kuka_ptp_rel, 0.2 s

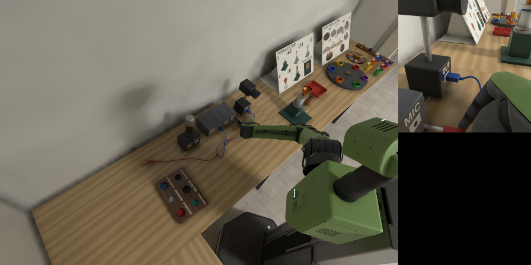R joints -16 48 109 -101 148, 341 -530 50, 39 -33 -86, -60 -80 3, 2, tips 15 35 124, 16 59 126, 7 45 64, -11 42 57. Torso joints 773. Base. Camera 420 342 1130, 11 -56 -82, -96 -28 6

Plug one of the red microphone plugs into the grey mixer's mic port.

PTP_REL {A1 1.18, A2 -0.40, A3 -1.32, A4 0.56, A5 -0.94}
GRIP(0.0)
